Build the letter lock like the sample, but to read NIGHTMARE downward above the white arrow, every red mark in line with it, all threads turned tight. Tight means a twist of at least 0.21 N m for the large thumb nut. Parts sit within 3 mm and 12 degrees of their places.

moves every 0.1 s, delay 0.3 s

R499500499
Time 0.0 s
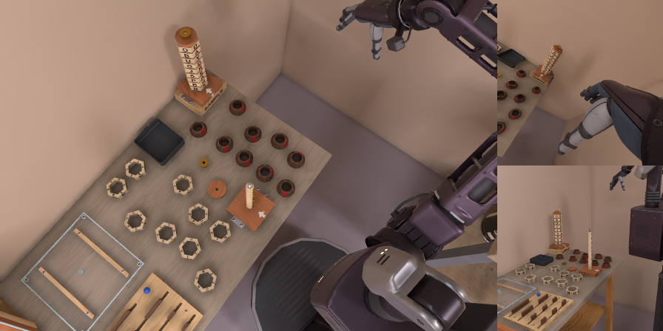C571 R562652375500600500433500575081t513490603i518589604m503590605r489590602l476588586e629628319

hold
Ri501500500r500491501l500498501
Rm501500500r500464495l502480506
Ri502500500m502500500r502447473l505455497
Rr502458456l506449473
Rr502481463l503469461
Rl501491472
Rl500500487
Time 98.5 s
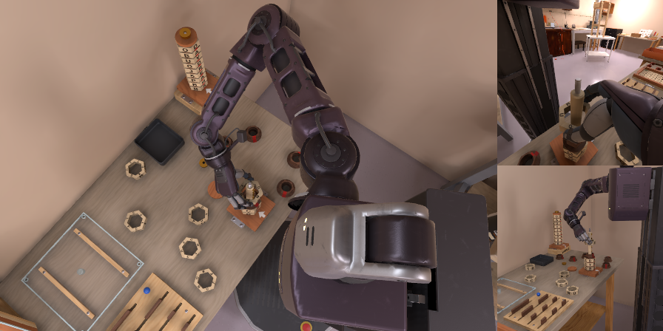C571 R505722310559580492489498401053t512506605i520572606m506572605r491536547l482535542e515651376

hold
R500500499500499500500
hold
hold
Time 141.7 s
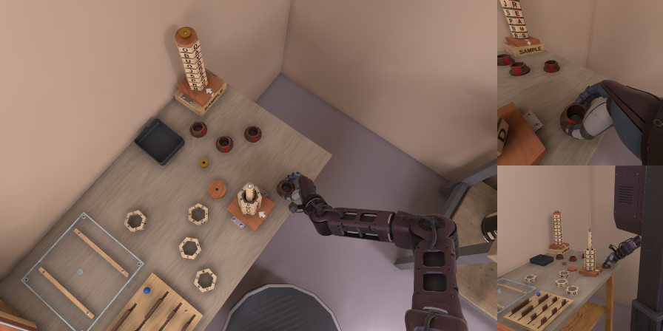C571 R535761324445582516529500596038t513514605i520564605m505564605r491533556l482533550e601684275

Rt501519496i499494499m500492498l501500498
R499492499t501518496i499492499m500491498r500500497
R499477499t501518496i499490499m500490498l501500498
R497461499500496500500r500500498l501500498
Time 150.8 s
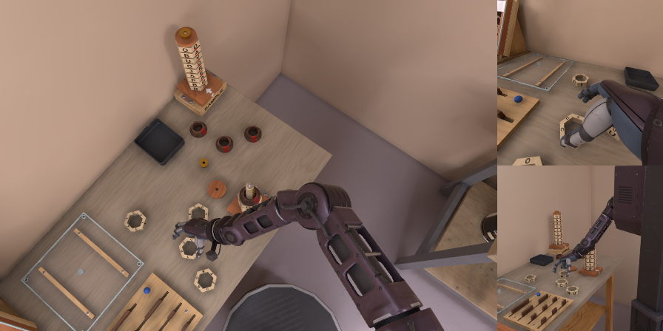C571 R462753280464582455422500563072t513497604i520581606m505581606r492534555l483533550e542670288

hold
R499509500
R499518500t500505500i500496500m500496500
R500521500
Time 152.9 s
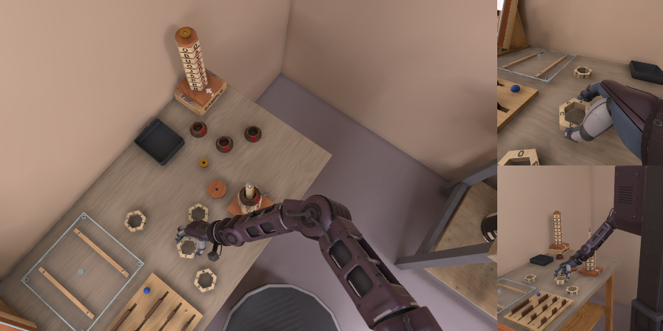C571 R461754280464582455421500562053t513508605i520574605m505574605r492534552l483533547e541670287

R475451522500488500500
R482453527500488500500e492494498
R493455533500487500500r499501498l500501499
R505459538500488500500
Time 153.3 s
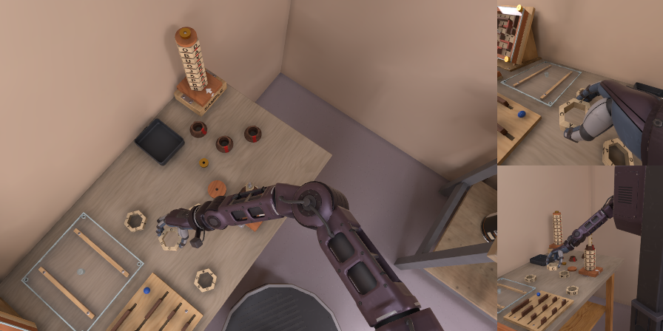C571 R450735286472582450413500549053t513508605i520574605m505574605r492534550l482533545e539664289

R518465540500490500500
R527470540500492500500
R535474539500494500500
R539477537500496500500
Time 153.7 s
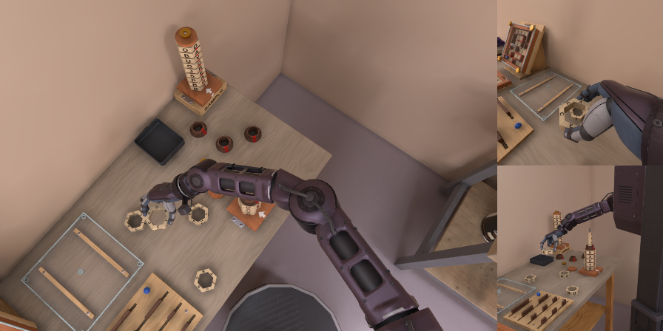C571 R449718300480582446406500535053t513508605i520574605m506574605r491535548l482535544e536661289

R544480534500499500500
R547482530500501500500
R550484526500503500500
R552485522500505500500
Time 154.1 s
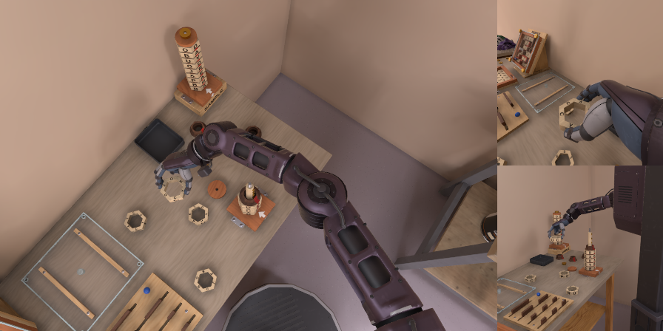C571 R463708315484582445404500528053t513508605i520574605m506574605r491535548l482535543e543657292

R554487518500507499500
R555487514500509499500e560487506
R556487509500511500500e562485503
R558487503500512500500
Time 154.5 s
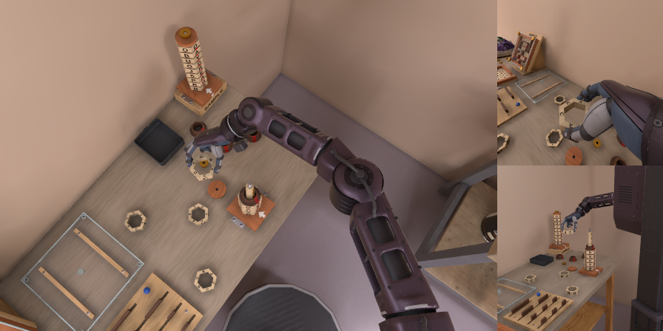C571 R483702325481582446405499533053t513508605i520574605m506574605r491535548l482535543e563654297

R558487495500514500500
R556487487500515500500t502517498i499492500r500501499l500501499
R553488476499517500500
R550489467499518500500
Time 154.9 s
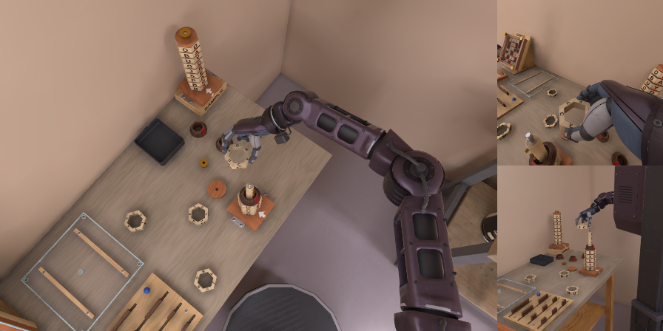C571 R505697329473582450412500547053t513508605i520574605m506574605r491535548l482535543e589648296

R544489460499519500500e561480463
R539489456500518500500
R531491457499516500500
R524493462499513500500
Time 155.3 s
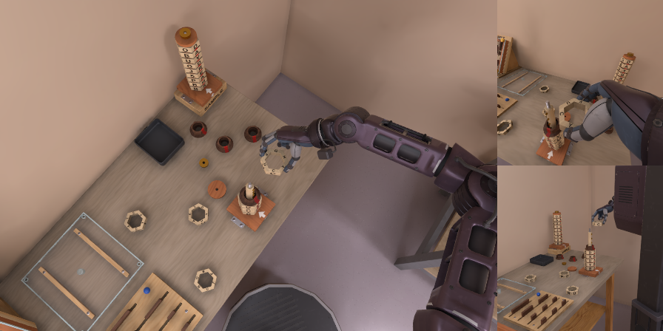C571 R526693320462582458425500567053t513508605i520574605m505574605r491535547l482536543e615641283

R517495469499510500500
R512496476500508500500
R506497486
hold
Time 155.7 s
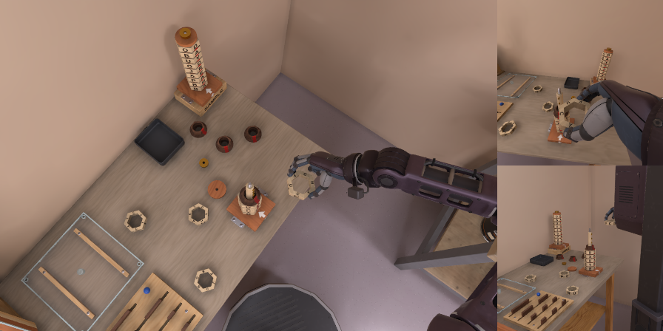C571 R538689305453582467441499581053t513508605i520574605m505574605r491535547l482536543e630639269

R499500499499500499500
hold
hold
hold
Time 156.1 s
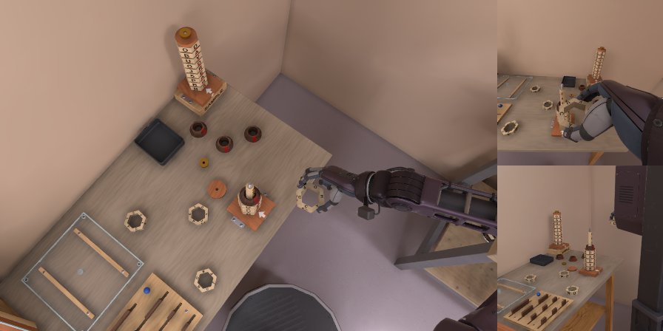C571 R540688300451582469446499584053t513508605i520574605m505574605r491535547l482536543e633640265

hold
hold
R498501499
hold
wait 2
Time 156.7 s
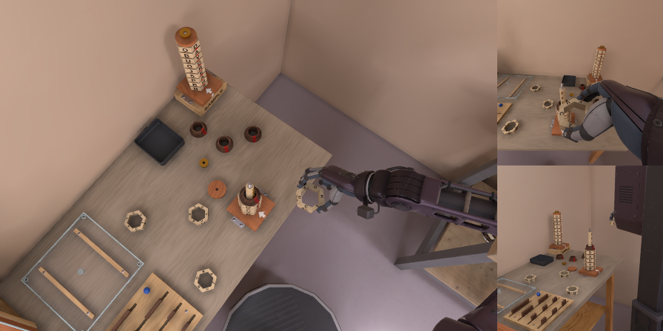C571 R540688300452582469446500584053t513508605i520574605m505574605r491535547l482536543e633640265

B501501500
B506507500
R499500500t500517498i500492500r500501500 B515518500
B525530499
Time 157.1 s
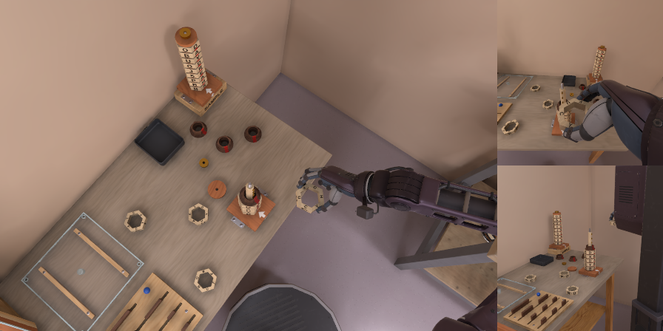C571 R540689300452582469446500584053t513508605i520574605m505574605r491535547l482536543e633640265

B532540499
B536545499
B536544499
B531538499
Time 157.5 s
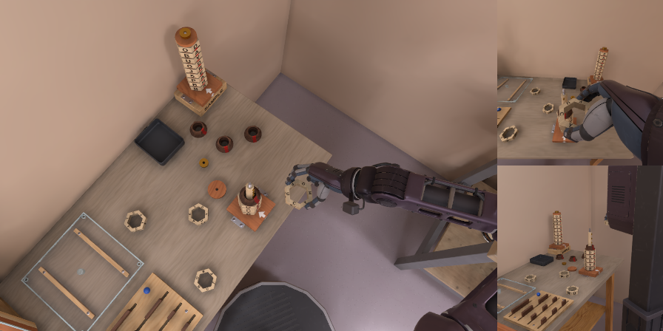C571 R528689304452582469446500584053t513508605i520574605m506574605r492536547l482536543e619639270

R503500499 B523529499
B513516499
hold
hold
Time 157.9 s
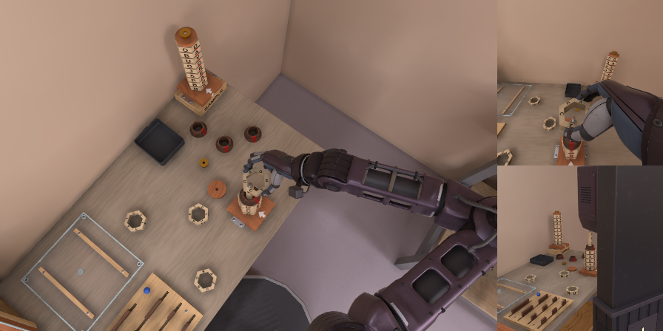C571 R507689311452582469446501584053t513508605i520574605m506574605r492536547l482536543e600640275

hold
hold
hold
hold
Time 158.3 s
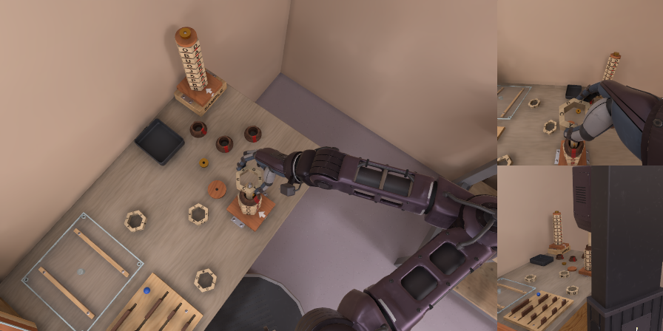C571 R507689311451582469446500584053t513508605i520574605m506574605r492536547l482536543e599640275

hold
hold
R501519499499500500500
R502536499498502500500
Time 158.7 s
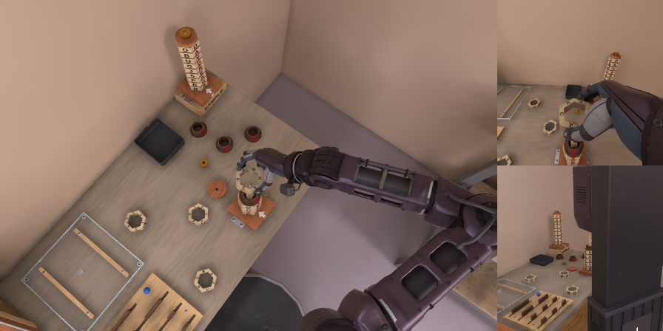C571 R506689311452582469446500584053t513508605i520574605m506574605r492536547l482536543e599640275

R502540499498508500500
R501528498499515500500
R500521496500518500500
R499518496500520500500
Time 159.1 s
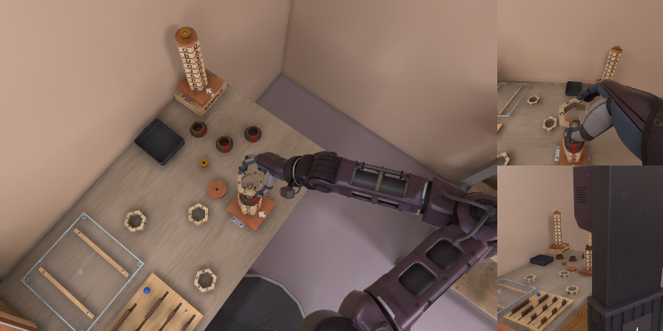C571 R507699311450581469450502586053t513508605i520574605m506574605r492536547l482536543e598642277

R499518498501520500500
R499519499501521500500
R499519499501520500500
R499518498500520500500
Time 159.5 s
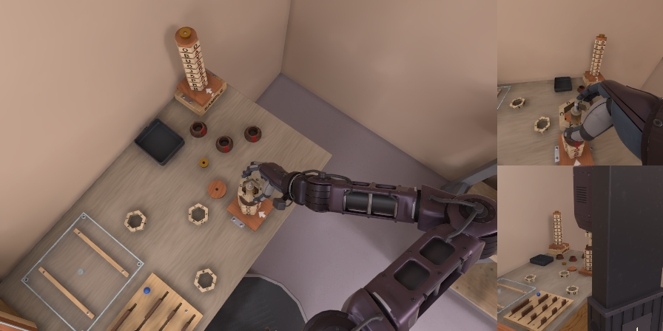C571 R507707310444581482473502596053t513508605i520574605m506574605r492536547l482536543e597646277

R499515498500517501500
R499513498500515501500
R499512498500512500500
R499510498500510499500e491508508
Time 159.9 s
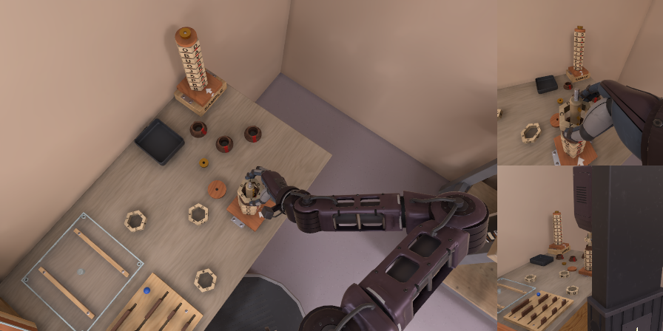C571 R507714310441581497499502600053t513508605i520574605m506574605r492536547l482536543e594652280

R499506499500506499500
hold
hold
Rt502517498i499492500
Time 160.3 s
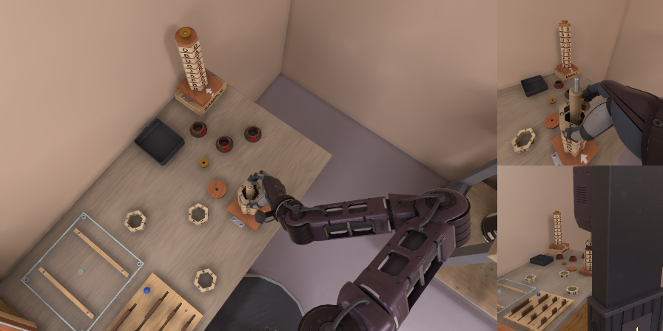C571 R507718310442581506512502599053t513508605i520574605m506574605r492536547l482536543e591656282

hold
R498500500501501500500
R498501500
R498505500
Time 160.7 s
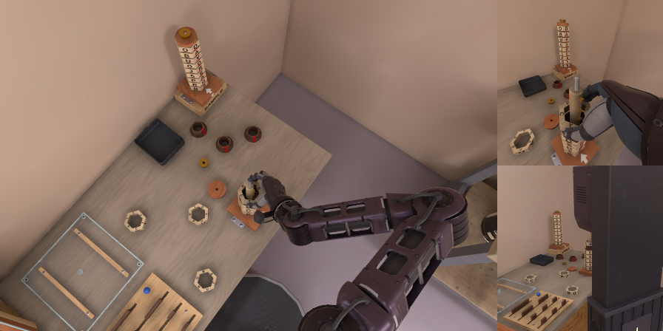C571 R507718310442581506513502599053t513508605i520574605m506574605r492536547l482536543e591656282

R499509500
R499509499
hold
hold
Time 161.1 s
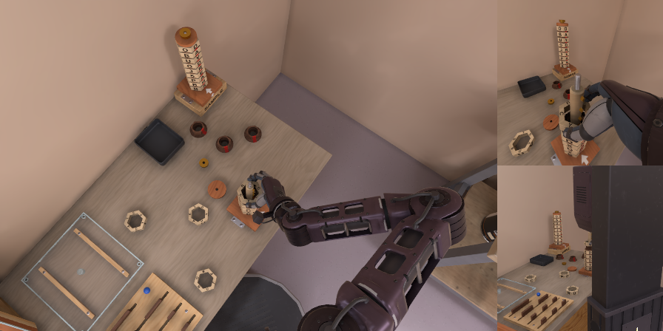C571 R506720310442581507513501599053t514508605i520574605m506574605r492536547l482536543e590657283

hold
R499506500
R499511500501501499500t500513499i500494500m500494499
R499510500t500504500i500498500m500498500
Rt500499500i500501500m500501500
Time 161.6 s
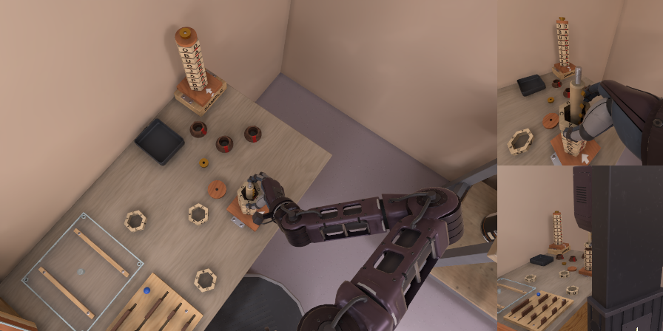C571 R506722310442581507513501599053t514508605i520574605m506574605r492536547l482536543e589658283

Rt500497500i500503500m500503500
Rt500495500i500505500m500505500
Rt500492500i500506500m500506500r500499504l500499503
Rt499494500i500502500m500503500r500499503l501498504
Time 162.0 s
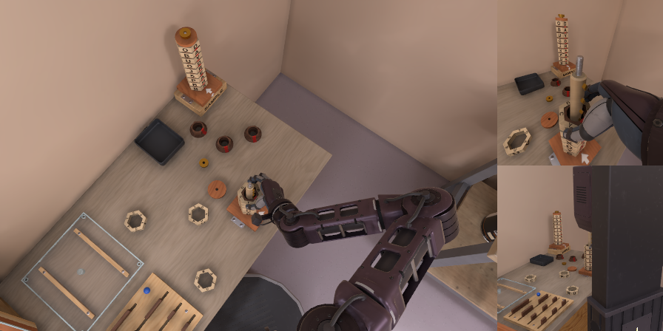C571 R506725310443581508514500599055t513507605i520575605m506575605r492536547l482536543e588660284

Rr500498505l501497504
R501498499m500499500r500500503l500499503
R511491498r500501503l500500503
R523485499500499500500r500500502
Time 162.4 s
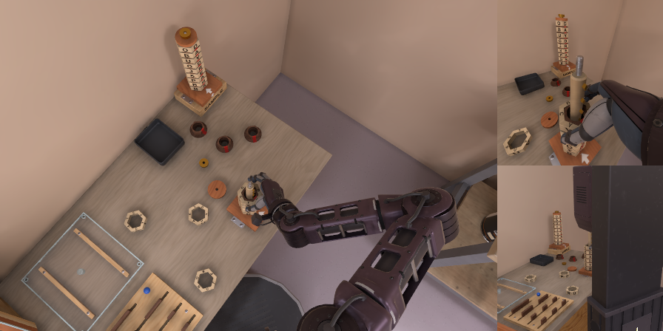C571 R506725310443581508514500599069t513499605i520580605m506580605r492535550l482534546e588660284

R536487507501496500500
R542494515500493500500t500504500i500495500m500495500r500499502l500499501
R542504523500491500500
R536510526500491500500t500504500i500495500m500495500
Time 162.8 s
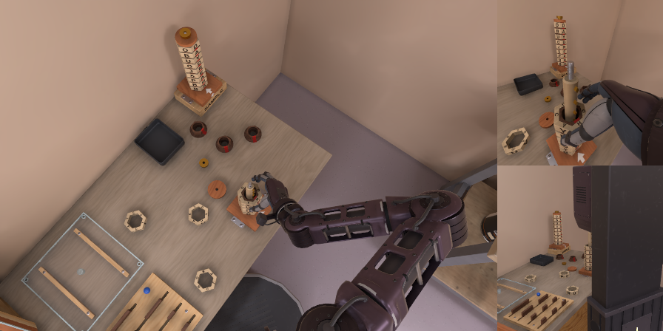C571 R512721310442581507513500599068t513498605i520579605m506580605r492535554l482533549e595654278

R528512524500492500500t500503500i500497500m500496500
R521510519500493500500t500503500
R512506511t500501500m500499500
R505502504t500506500i500496500m500497500r500500499l501501499
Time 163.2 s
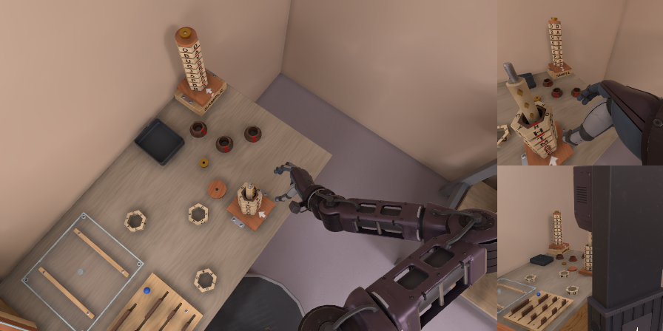C571 R528723319442581501502500600059t513503605i520574605m506574605r492534555l482532550e601648270

Rt500501500i500498500m500498500r500499500l501500500
Rt500507500i500496500m500496500r500500499l500500499
Rt500499500i500502500m500502500r500500501l500500501
B500498503
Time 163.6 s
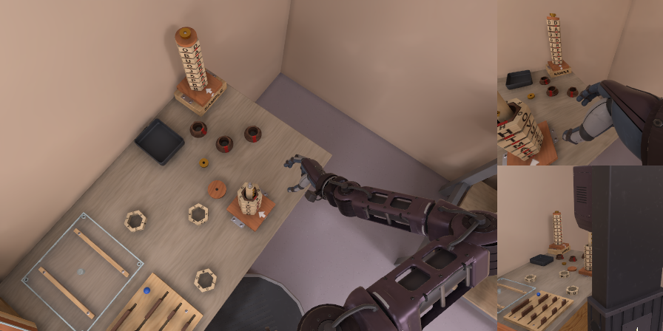C571 R533725323442581498497500600052t513507605i520571605m506571605r492534555l482533549e601648270

B502491513
B505482528
B509472544
B512464556
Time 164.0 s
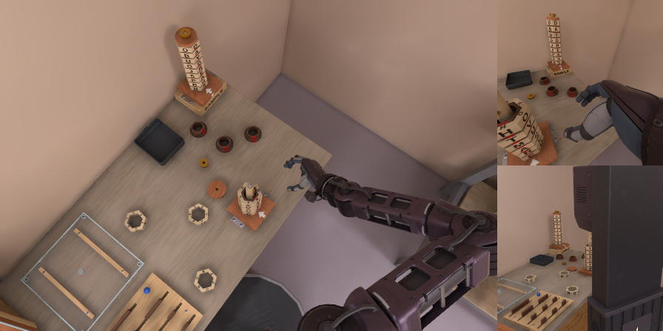C571 R532725323442581498497500600052t513507605i520572605m506572605r492534556l482533550e601648272

B515457566
B516453573
B517451577
B517452576
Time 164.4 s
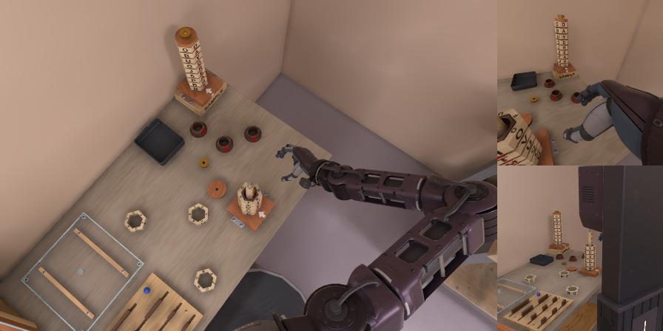C571 R526725334442581491484500599053t513507605i520572605m506572605r492534556l482533550e600648295

B516454573
B514457566
B512463558
B510470546
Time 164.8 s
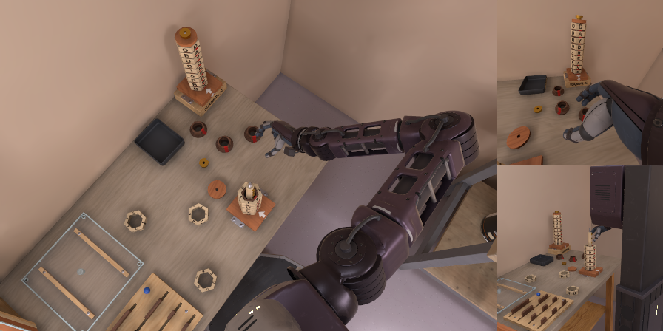C571 R512725350446581478463500593053t513507605i520572605m506572605r492534556l482533550e593648328

B506480531
B503490516
hold
hold
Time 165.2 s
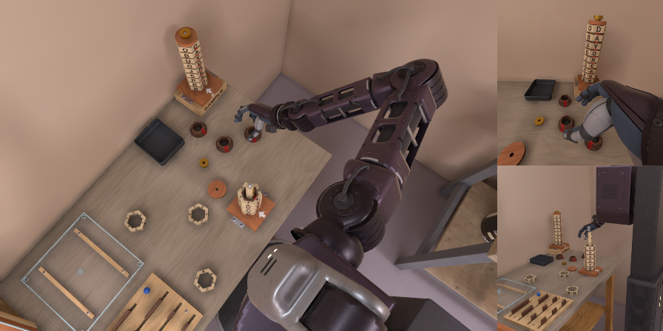C571 R500725360450581470449500586053t513507605i520572605m506572605r492534556l482533550e584648349

hold
hold
hold
hold
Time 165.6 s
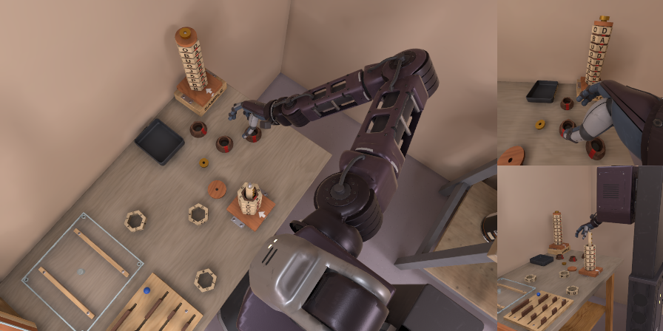C571 R498725360450581470448500585053t513507605i520572605m506572605r492534556l482533550e584648349

hold
R501505502500495500500
R504510506500490500500
R505512507500488500500
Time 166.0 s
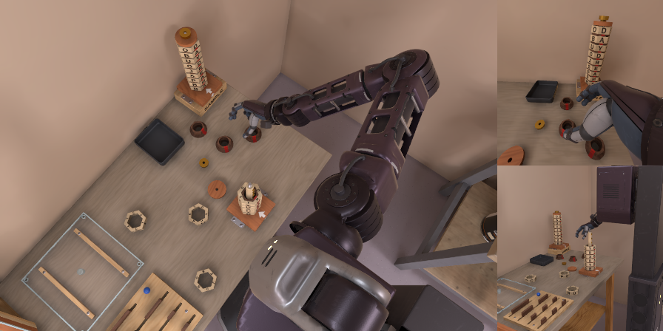C571 R498725360450581469448500585053t513507605i520572605m506572605r492534556l482533550e584648349

R504510505500490500500
R502509503500491500500
R503508504500492499500
R503508504501493499500
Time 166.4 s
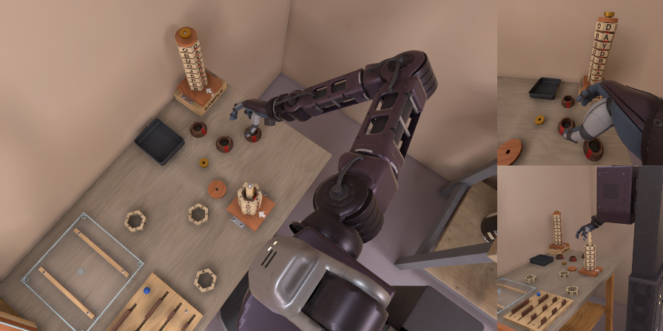C571 R500729362454581464438500578053t513506605i520572605m506572605r492534556l482533550e583650349

R504511507501490500500e504523492
R506517510501484500500
R510523512500481500500
R509523513500479500500
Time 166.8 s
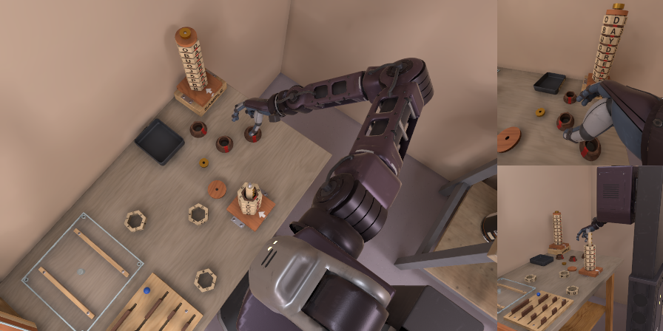C571 R502732364459582459429500571053t513506605i520572605m506572605r492534556l482533550e584656348

R508525512500480500500
R508525511501480500500
R507527508501484500500
R505528506500488500500
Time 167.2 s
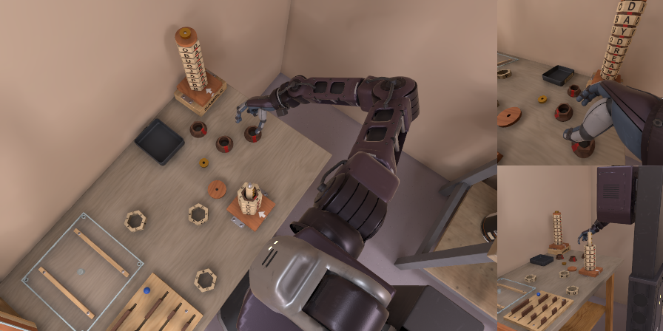C571 R506741369471582450414500550053t513506605i520572605m506573605r492534556l482533550e579670345

R502522503500493499500
R501511501
R501502500501499499500
hold
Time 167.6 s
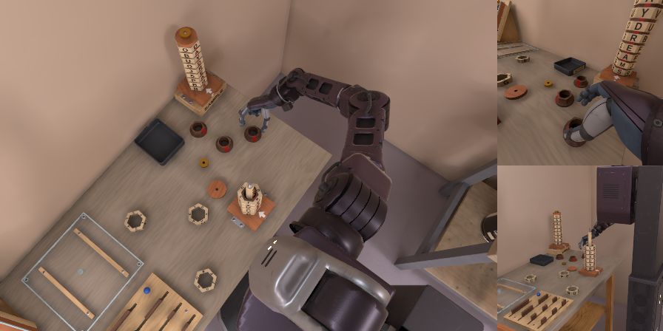C571 R509752372481581445405499532053t513506605i520572605m506573605r492534556l482533550e568680344

hold
hold
R499501499
R499511499
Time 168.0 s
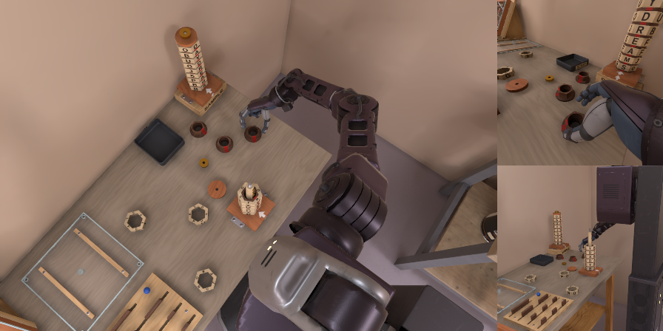C571 R509753372483582445405500530053t513506605i520572605m506573605r492534556l482533550e567681344

R499520499500499500500t500504500i500495500m500495500
R499520500
R499514499m500495500
R499507499t500500499i500499500m500499500
Rt500506500i500497500m500497500r500500499l500500499
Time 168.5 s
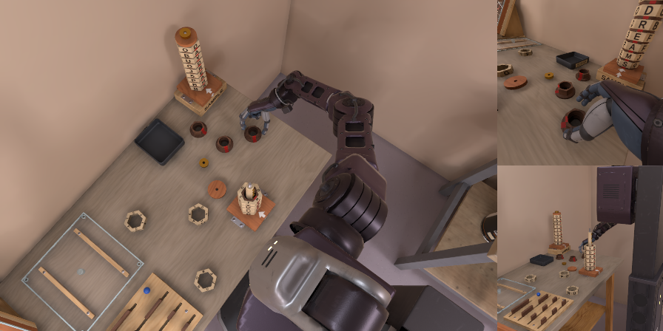C571 R509758372483582445404500530049t513508605i520570605m506570605r492534556l482533550e561685343

Rt500502500i500499500m500499500r500500499l500500499
Rt500505500i500497500m500497500
Rt500504500i500495500m500495500r500500501l500500501
Rt500504500i500495500m500495500r500500501l500500501
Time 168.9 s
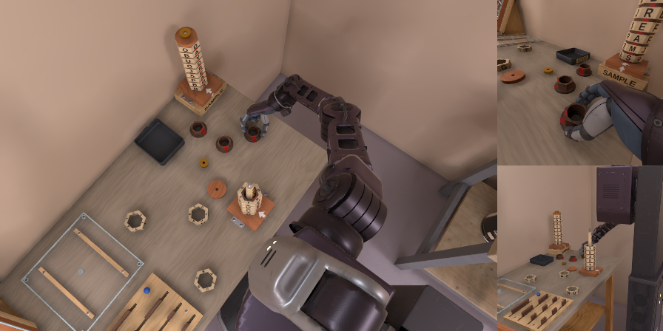C571 R509761372483582445404500530041t513512605i520566605m505566605r492534555l482533550e558686343

Rt500502500i500499500m500499500
Rt500510498i499497499m500497499r500500499l500500499
Rt501517497i499494499m500494498r500500497l501500498
R500497499t501519496i499492499m499492498
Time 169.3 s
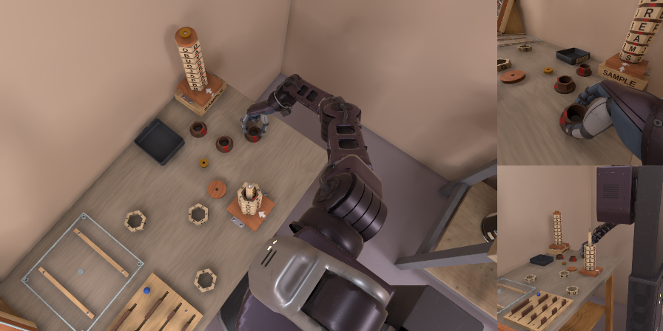C571 R509761372483582445404500530037t513513605i520563606m506563606r492534556l482533550e558686343

R500484499500499500500i499491498m499492497r500500498l501500498
R499469496t501518496i499489498m500490497r500500498l501500498
R498456489500495500500r500500498
R496451480500492500500r500500498l500500498
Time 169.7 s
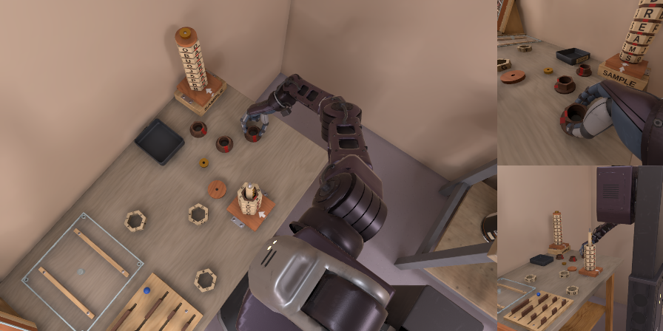C571 R509759372483582445404500529035t513516604i520564605m505564605r492534553l483533548e561685343

R494450473500488500500
R493453469500487500500t502519496m499491498r500500498l500500498
R492453467499486501500
R492454466499486501500i499491499r500500498l500501498
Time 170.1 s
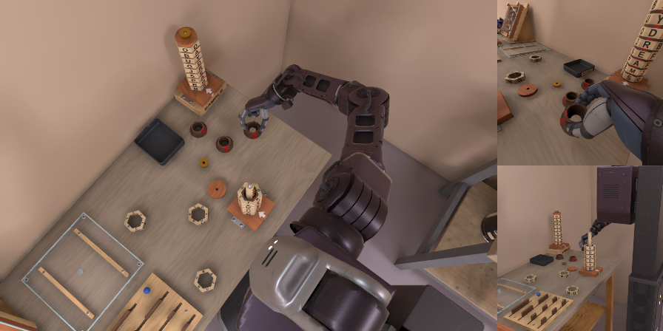C571 R508742366489582444402500520035t513516604i520563605m506563605r492534551l482533546e574672347

R493455466499485500500
R493455465500485500500
R494457464500486500500r499501499l500501499
R495458463499486500500
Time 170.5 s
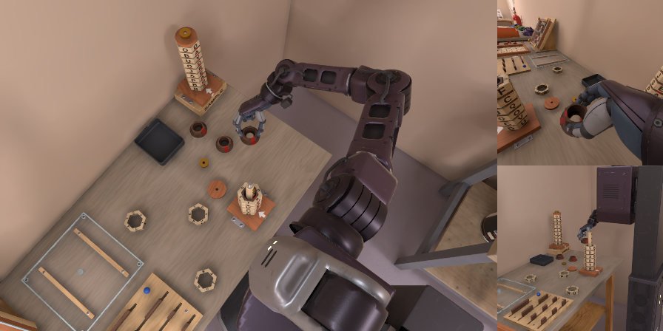C571 R505724353499582443400500501035t513516605i520563606m505563605r492534549l482534544e579660349

R496459461499486500500
R496460460499487500500
R498462458499488500500r500501499
R500465456499489500500
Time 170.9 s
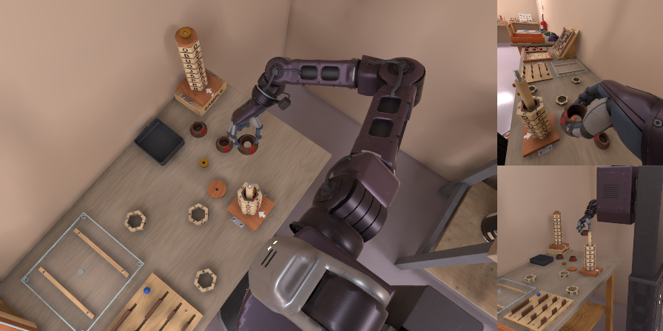C571 R504707339511582444402500482035t513516605i520563606m505563605r491534548l482535543e581653350

R503470455499490500500
R504476457500492500500
R504490465500495500500
R503501474499496500500
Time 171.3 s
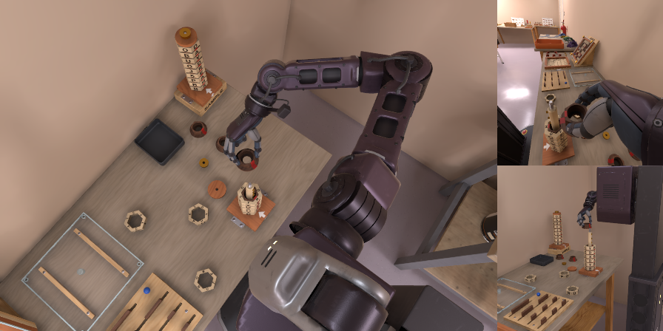C571 R504694322519582446406500467035t513516605i520563606m505563605r491535547l482535543e582649350

R501506485
hold
hold
hold
